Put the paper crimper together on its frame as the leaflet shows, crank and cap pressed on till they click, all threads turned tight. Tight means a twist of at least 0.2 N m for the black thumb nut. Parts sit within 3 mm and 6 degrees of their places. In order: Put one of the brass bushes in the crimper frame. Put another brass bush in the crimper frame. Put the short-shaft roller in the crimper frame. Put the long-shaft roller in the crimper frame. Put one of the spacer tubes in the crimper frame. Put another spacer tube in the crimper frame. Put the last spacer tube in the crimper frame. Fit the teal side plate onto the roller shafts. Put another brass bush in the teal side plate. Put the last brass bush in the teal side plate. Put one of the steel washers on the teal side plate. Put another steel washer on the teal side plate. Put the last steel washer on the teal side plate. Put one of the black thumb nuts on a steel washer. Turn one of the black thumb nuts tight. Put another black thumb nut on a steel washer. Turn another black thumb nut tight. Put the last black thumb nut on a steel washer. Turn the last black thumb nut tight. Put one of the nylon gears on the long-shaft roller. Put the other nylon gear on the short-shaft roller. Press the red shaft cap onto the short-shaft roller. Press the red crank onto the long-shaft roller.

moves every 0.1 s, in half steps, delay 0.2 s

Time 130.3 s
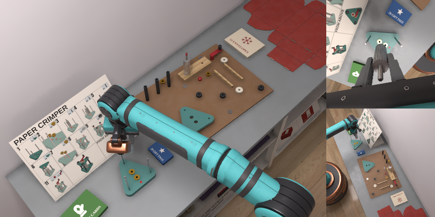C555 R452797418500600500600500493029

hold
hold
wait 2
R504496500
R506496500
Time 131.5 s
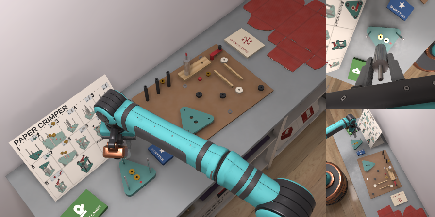C555 R451796416500600500600500493029

R502572500
R502586500
R504594498
R504590498
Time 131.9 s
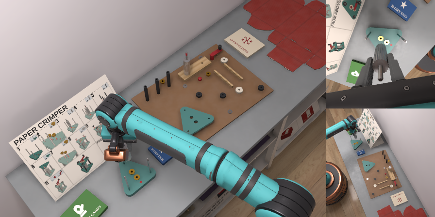C555 R451807417500600500600500493029

R504582498
R504564500
R502546500
R502526500
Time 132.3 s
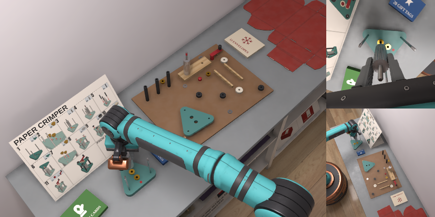C555 R451820417500600500600500493029

hold
hold
hold
hold
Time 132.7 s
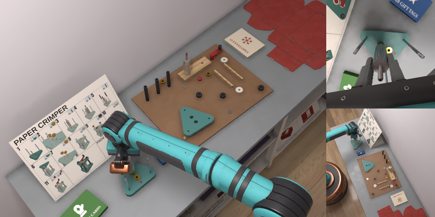C555 R451825417500600500600500493029

R502498498
R502500498
R502504498
R502506500
R502508500
R502510500
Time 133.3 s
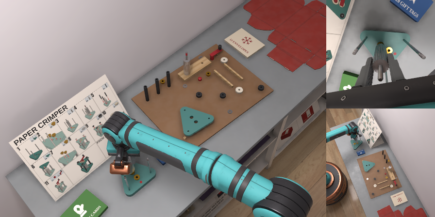C555 R451826417500600500600500493029

R502512498
R504512498
R504512498
R502510498
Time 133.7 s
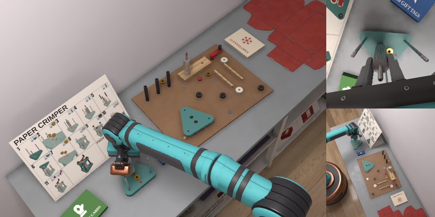C555 R451828417500600500600500493029

R502510498
R502508498
hold
hold
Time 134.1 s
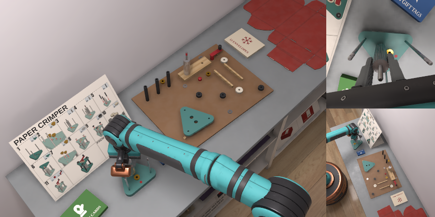C555 R451831417500600500600500493029

R502500500500500500513
hold
hold
hold
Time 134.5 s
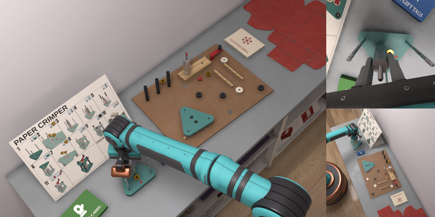C555 R451831417500600500600500493042

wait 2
R504476498
R504452500
R506418506
R511398519500498500506
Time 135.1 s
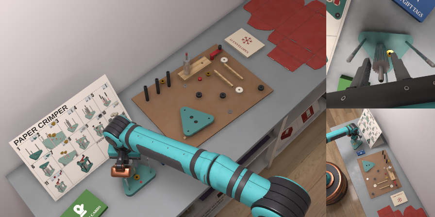C555 R451830417500600500600500493042

R526390550
R542398583
R557424615500498500500
R566450634
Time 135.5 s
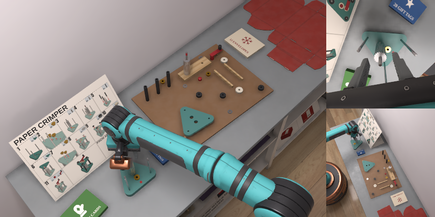C555 R453815421500600500600500494048

R573476646502496500500
R574492650502496500500
R576504652502494500500
R575508653
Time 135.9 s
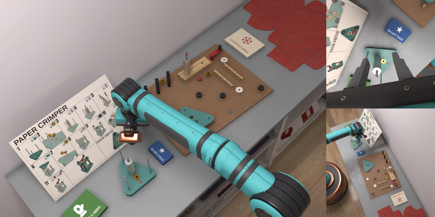C555 R463807442500600499600500495048

R576510653502494498500
R576510652
R575510652502494498500
R576510651
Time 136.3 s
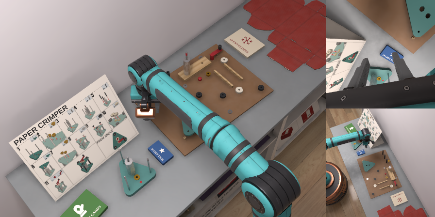C555 R476809469500600499600500499048

R575510651502494500500
R576510652502494500500
R575510652502494500500
R575512651
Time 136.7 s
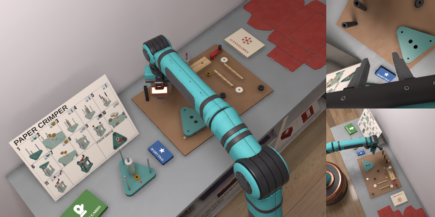C555 R487810493500600500600500502048

R574514652502496500500
R573518648
R569522639502496498500
R561528625
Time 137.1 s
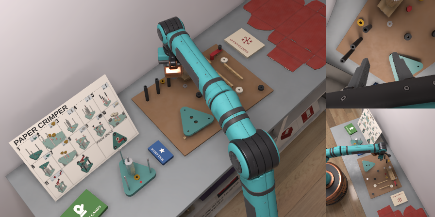C555 R497812514499600500600501504048

R548534596
R535538566
R520528537
R509514515500500500500
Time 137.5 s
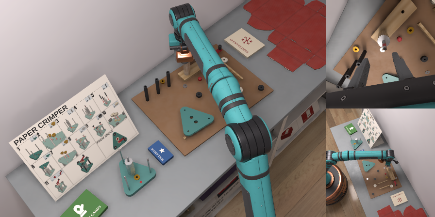C555 R506817533500600500600500505048

R502504504
hold
hold
hold
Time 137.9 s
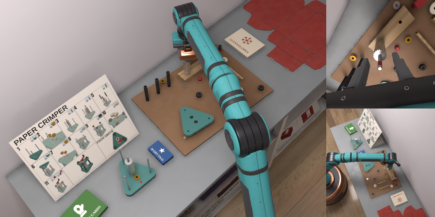C555 R508820537500600500600500505048

hold
hold
R498496498
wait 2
R498512498
R498528498
R498544498
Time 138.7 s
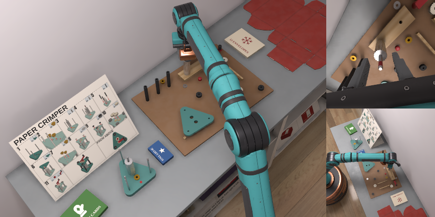C555 R508820537500600500600500505048

R500550498
R500542496
R500532498
hold
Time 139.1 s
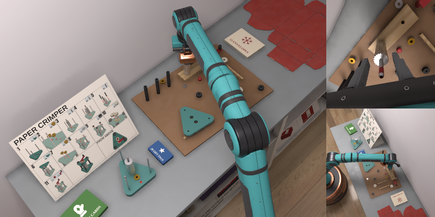C555 R508828537500600500600500505048

R500506498
hold
R500498498500500500460
R500498498500500500460
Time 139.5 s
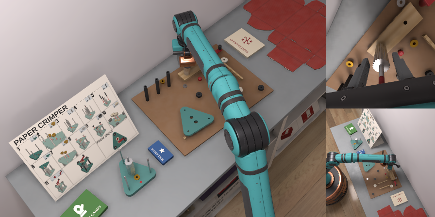C555 R508830537500600500600500505048

R500498498500500500460
R500498498500500500490
R500498498502500500490
R500498498500500500490
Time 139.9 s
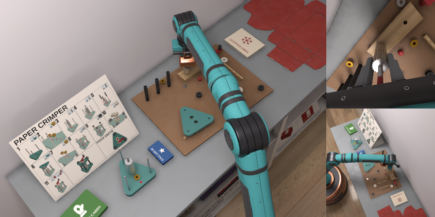C555 R508830537500600500600500505029

hold
R502498498500500500500
hold
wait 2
R500498498
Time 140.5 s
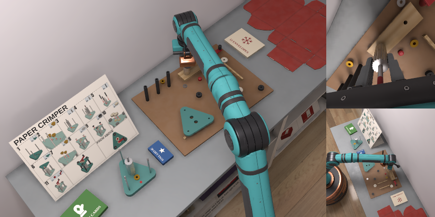C555 R508830537500600500600500505029

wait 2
R500476498
R500452496
R497416490
R491392475
R479382445500494500500
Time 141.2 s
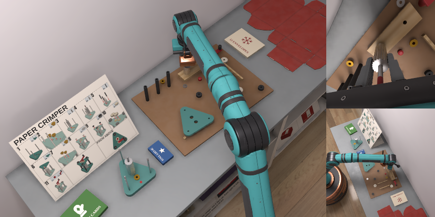C555 R508827537500600500600500505029

R467386414500490500500
R453404383500484500500
R446426362500482500500
R440450350500480500500
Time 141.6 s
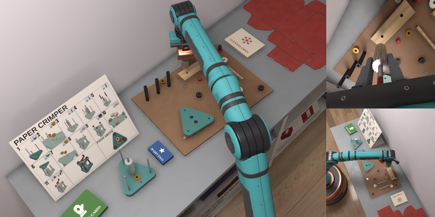C555 R504809528500600500600500509029

R439468345500478500500
R439476343500474500500
R437482342500472502500
R439484341500472502500
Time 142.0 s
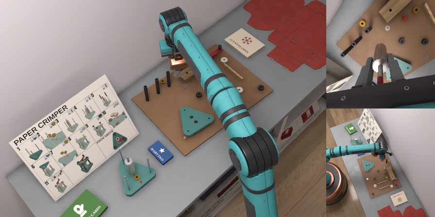C555 R495802505500600501598499520029

R438484341499472502500
R438484341498470499500
R438484341498470499500
R438484340498470499500
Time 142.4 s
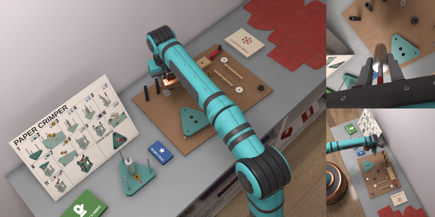C555 R485800480500600501594500534029

R439484342499472502500
R438484340499472502500
R438486341499472502500
R438486341497474501500
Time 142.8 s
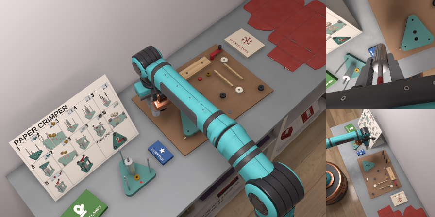C555 R474798455500600501587499549029

R439486344497476501500
R442486352497480500500
R448486366499484502500
R457488390500488500500
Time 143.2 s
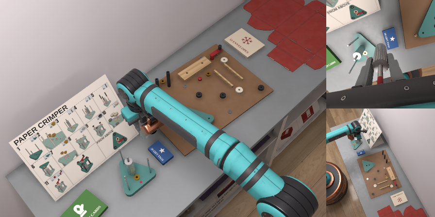C555 R464796430500600500579500561029

R468488414500492500500
R480492446
R490494472499498502500
hold
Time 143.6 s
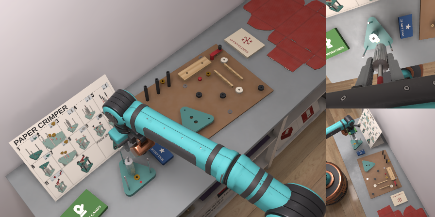C555 R457794412500600501575499566029

hold
hold
hold
hold
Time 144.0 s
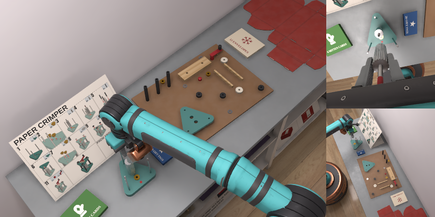C555 R456794410500600500575500567029

R504496498
R506496500
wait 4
R504514498
R505534497
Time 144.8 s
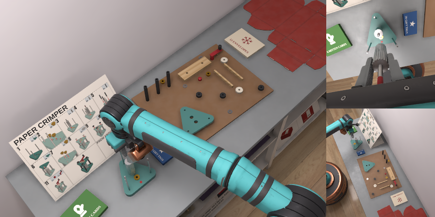C555 R457794410500600500575500567029

R507560495
R505576497
R503592497
R501598499
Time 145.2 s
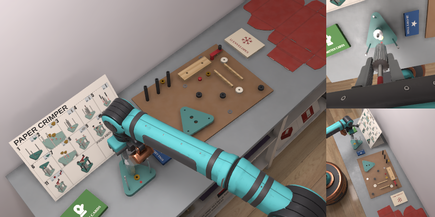C555 R457802410500600500575500567029

R501596499
R503586500
R501568501
R500550503
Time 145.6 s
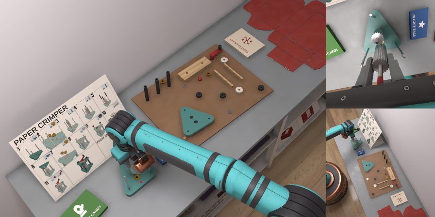C555 R457818410500600500575500567029

R500528503
R499512501
hold
hold
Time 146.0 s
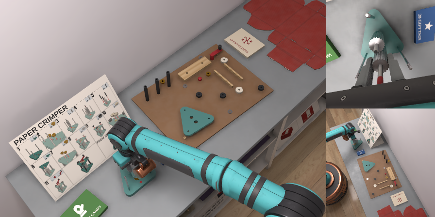C555 R456825411500600500575500567029

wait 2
R503498500
R503500500
R503504500
R504508498
R503510497
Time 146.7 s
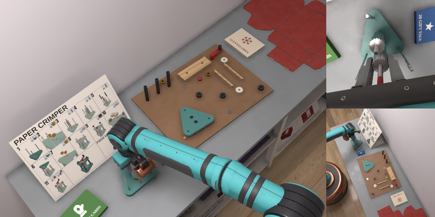C555 R456826411500600500575500567029

R503512497
R501512499
R503512500
R503510500
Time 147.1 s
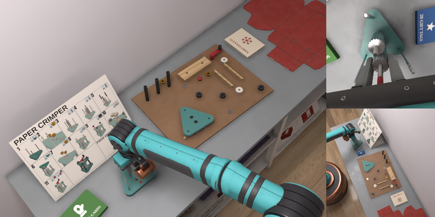C555 R456828411500600500575500567029

R503510500
R503508500
R501506499
hold
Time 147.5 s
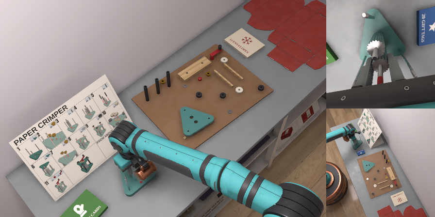C555 R456830411500600500575500567029

R503498497
hold
hold
R503500500500498500513
hold
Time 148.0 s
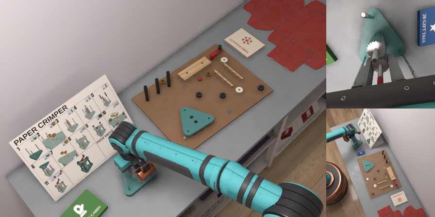C555 R456831411500600500575500567029

hold
hold
hold
hold
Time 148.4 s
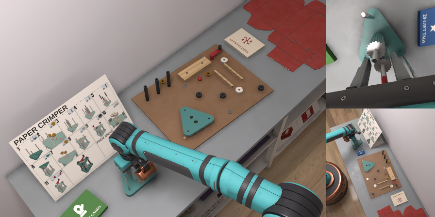C555 R456831411500600500574500567042

hold
hold
hold
R503476497
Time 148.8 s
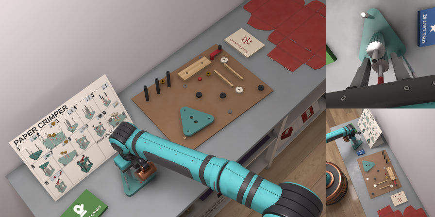C555 R456831411500600500574500567042

R501452499
R503416500
R503390506500502500490
R505366518500506500500
R506356535500508500500
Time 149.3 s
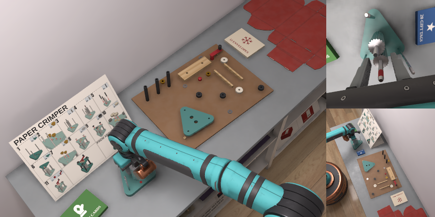C555 R456824411500600500574500567040

R507364568500512500500
R509388600500516500500
R513434631500518500500
R515478651500520500500
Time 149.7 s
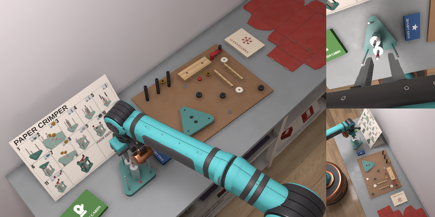C555 R457802417500600500577500564032

R516518658500520500500
R516540659500522500500
R516554658501522498500
R517558658501524498500
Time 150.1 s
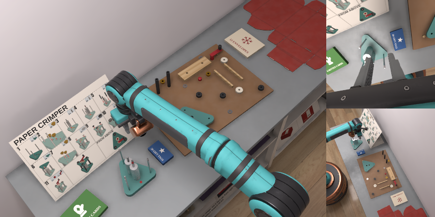C555 R459798440500600500583501555032

R517560659503524499500
R516560660502522501500
R516562658502520501500
R515562655502518501500
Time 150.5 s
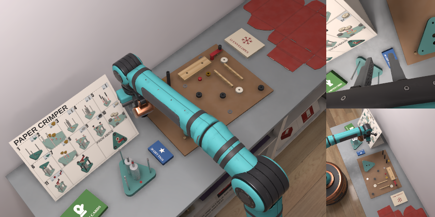C555 R461807465500600499590500544032

R514558646502516501500
R514552633502514501500
R513542610502510501500
R511532585503508499500
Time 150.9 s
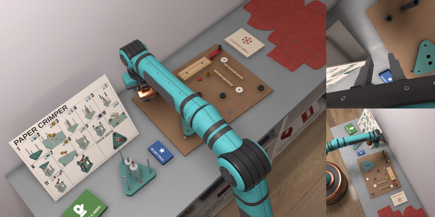C555 R463817490500600499594501535032

R507518553
hold
hold
R502498501
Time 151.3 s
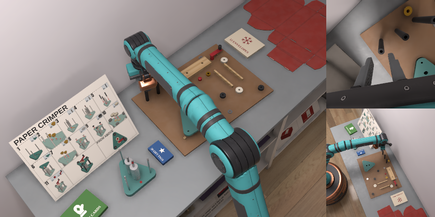C555 R464822503500600500595500531032

hold
hold
R501514498
R503528499
R503542499
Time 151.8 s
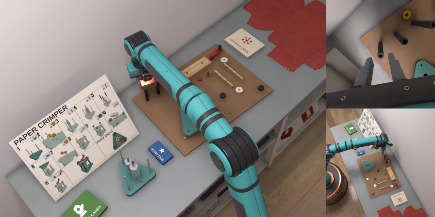C555 R464822504500600500595500531032

R503546499
R503540499
R501532498
hold
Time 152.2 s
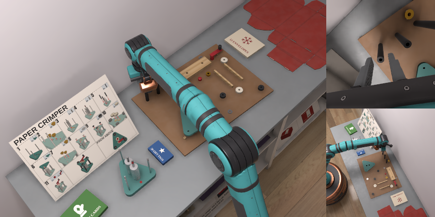C555 R464829504500600500595500531032

R503508499
hold
hold
hold
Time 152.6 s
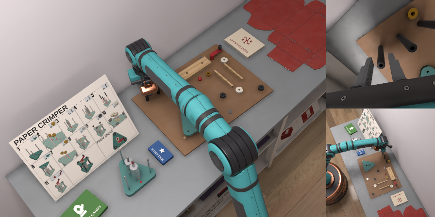C555 R464832504500600500595500531032

R501496498500500500468
hold
hold
hold
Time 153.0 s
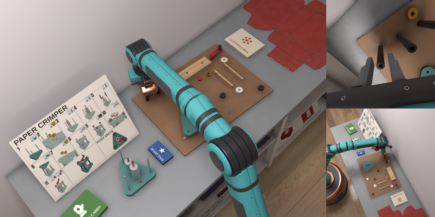C555 R464833504500600500595500531014

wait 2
R503474499
R503448499
R503410497
R502382488
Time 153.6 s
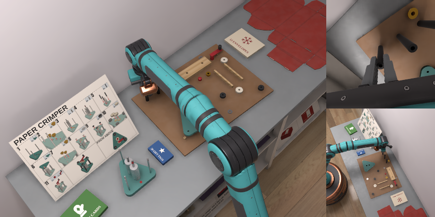C555 R464830504500600500595500531013

R499362466
R493354437
R489366400
R485388371
